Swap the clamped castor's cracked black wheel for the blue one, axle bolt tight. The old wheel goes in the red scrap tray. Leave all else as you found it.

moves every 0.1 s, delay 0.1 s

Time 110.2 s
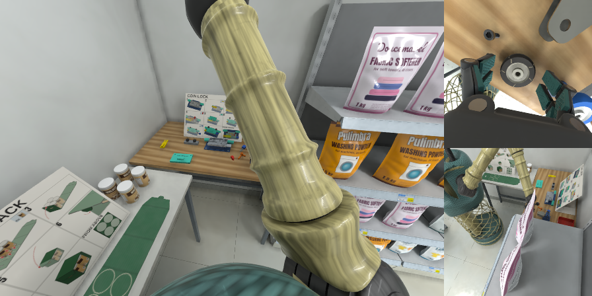C538 R555643394500600500598501521090e497493345 E470538

R500512499
R500507500
hold
hold
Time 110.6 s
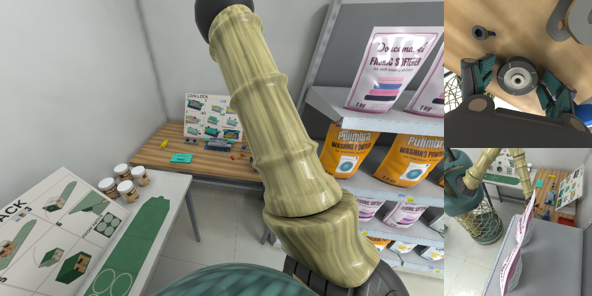C538 R555648394500600500598500521090e499494347 E470538

R499499499500500500468
hold
hold
R500500500
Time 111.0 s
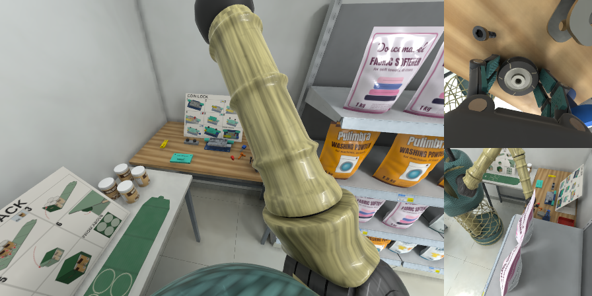C538 R555648394499600500598501521070e499494347 E470538

Re497502501
hold
hold
hold
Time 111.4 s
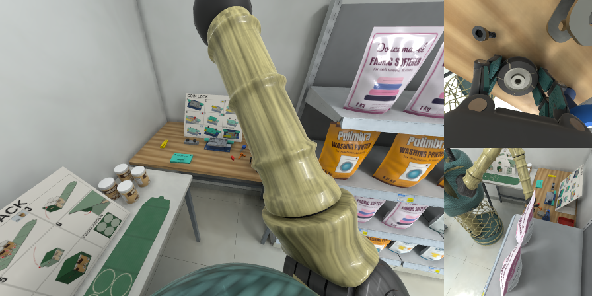C538 R555648394500600500598501521070e499495347 E470538

hold
hold
hold
hold
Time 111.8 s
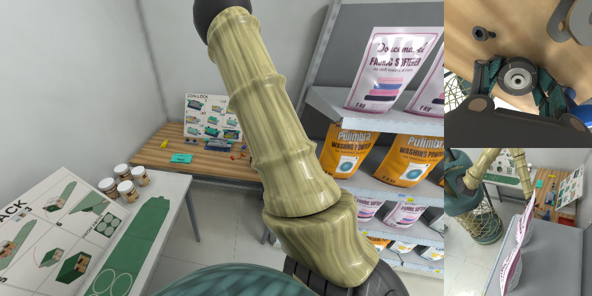C538 R555648394500600500598501521070e498495347 E470538

R500490500
R500479500
R500466499e487487479
R499459499e484485475
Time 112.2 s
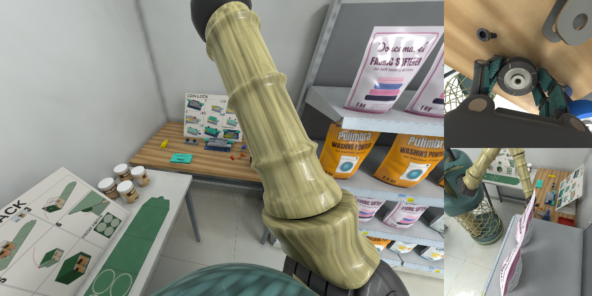C538 R555642394499600500598501521070e496491342 E470538

R499457499e484485474
R499459500e487487475
R500468500e490490481
R501476502e493494487
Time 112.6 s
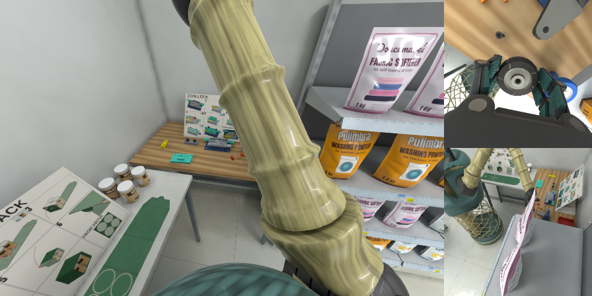C538 R555624394500600500598500521070e490485332 E470538

R502483508500501500500
R505486517500503500500
R509491530500506500500
R512498539500508500500e505518526
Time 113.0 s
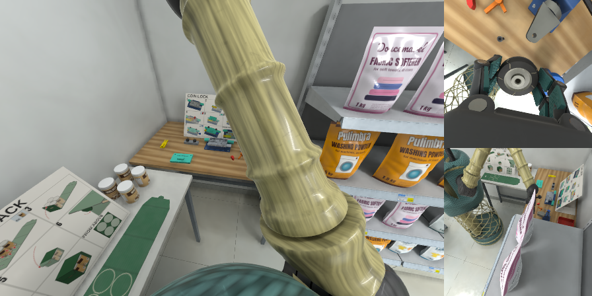C538 R557617399499600500598501518070e490486333 E470538

R514503547500509500500e507524533
R515504552500510500500e510526535
R517503553501510499500e513527534
R517503553501510499500e515527533
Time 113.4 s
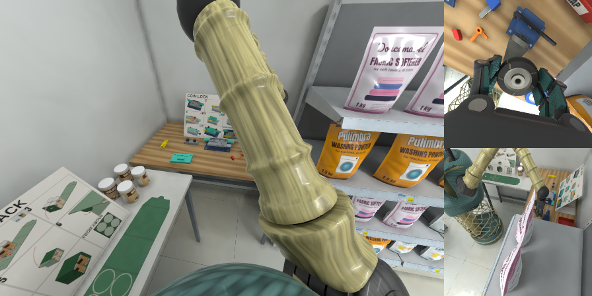C538 R563618420499600499600501504070e494498347 E470538

R516503553501510500500e517528532
R516502553502511500500e518529531
R516503553502511500500e520530530
R515503551501510500500e521530529
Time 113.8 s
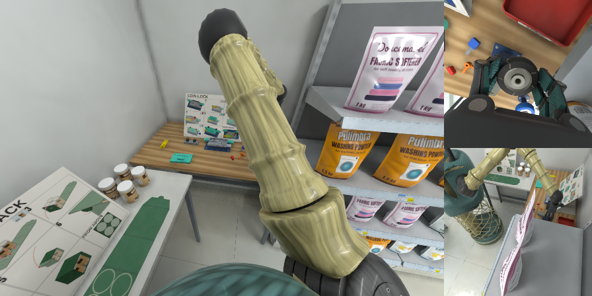C538 R570619442500600499599500488070e502511361 E470538

R513502542501508500500
R509501530502506500500
R504500515
hold
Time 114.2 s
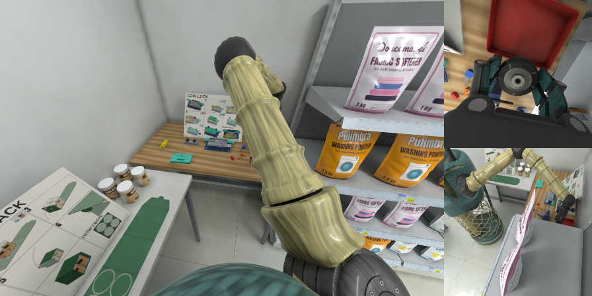C538 R575621458499600500597500477070e508519368 E470538

R499498499
hold
hold
hold
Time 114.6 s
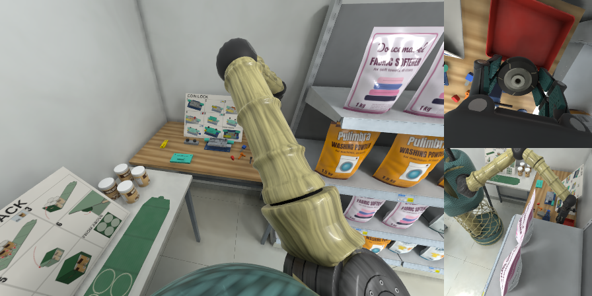C538 R575620459500600501597501477070e509519369 E470538

hold
hold
hold
hold
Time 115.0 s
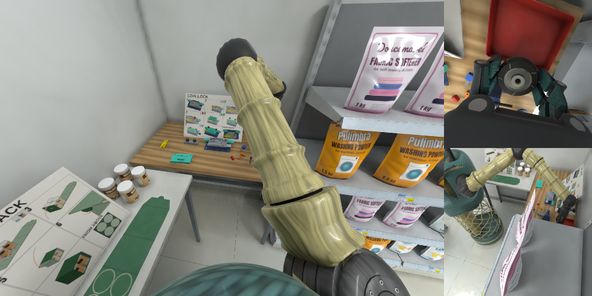C538 R575620459499600501597501477070e509519369 E470538

hold
hold
hold
hold
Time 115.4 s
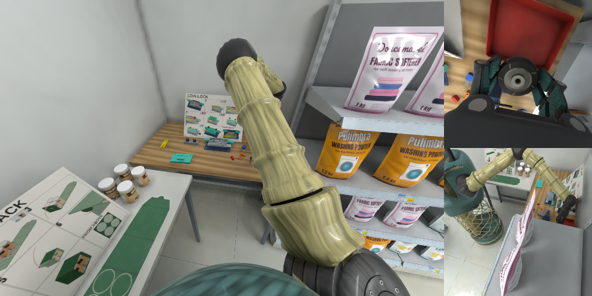C538 R575620459499600501597501477070e509519369 E470538

hold
hold
hold
hold
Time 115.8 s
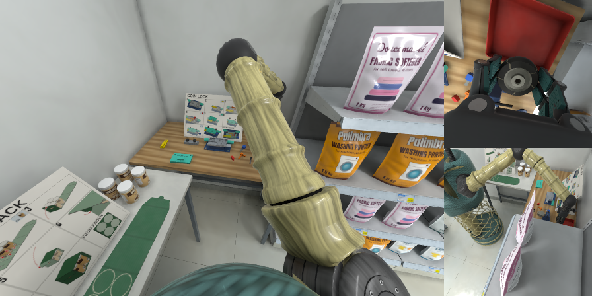C538 R575620459499600501597501477070e509519369 E470538

hold
hold
hold
hold
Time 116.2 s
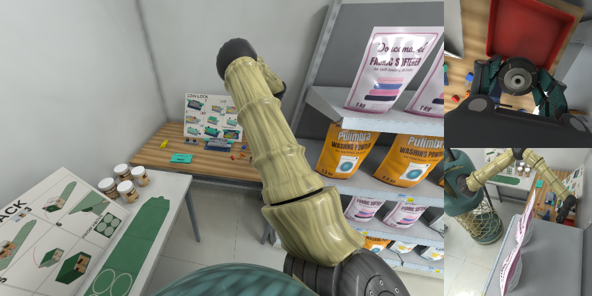C538 R575620459499600501597501477070e509519369 E470538

hold
hold
hold
hold
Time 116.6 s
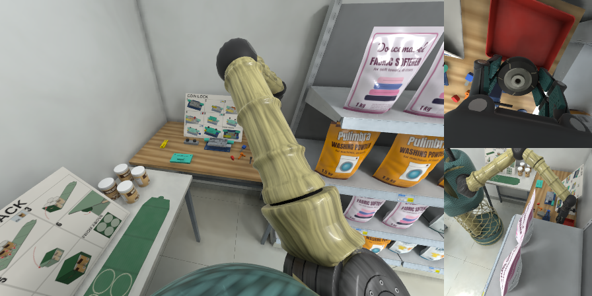C538 R575620459499600501597501477070e509519369 E470538

hold
hold
hold
hold
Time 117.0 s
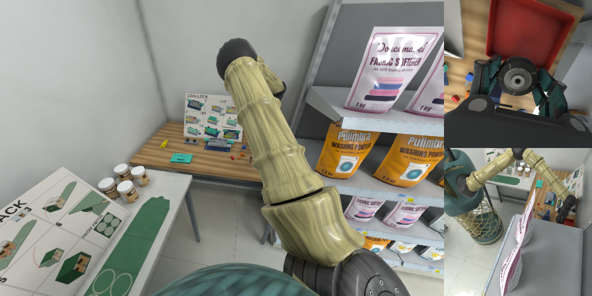C538 R575620459499600501597501477070e509519369 E470538

hold
hold
hold
hold
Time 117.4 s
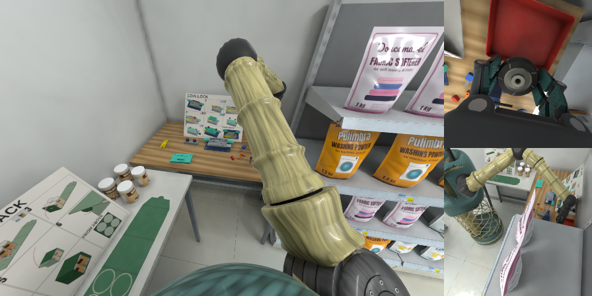C538 R575620459499600501597501477070e509519369 E470538

hold
hold
hold
hold
